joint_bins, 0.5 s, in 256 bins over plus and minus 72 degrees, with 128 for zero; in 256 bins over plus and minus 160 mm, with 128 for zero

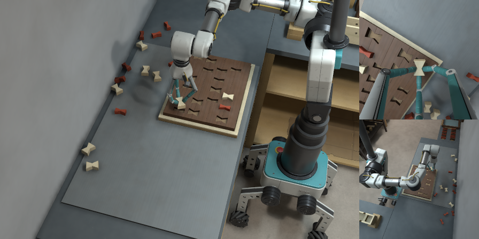R joints 107 -1 -87 89 97 -93 90, 550 193 895, 1 0 -100, 100 2 1, 17, tips 0 -15 199, 14 9 199, -12 7 199. Torso joints 227. Base. Camera 257 1370 2259, 15 -61 -78, -96 -27 2

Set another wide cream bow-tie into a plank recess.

126 127 133 157 129 126 90 3 128 128 128 128 127 127 128 128 129 128 128 128 128
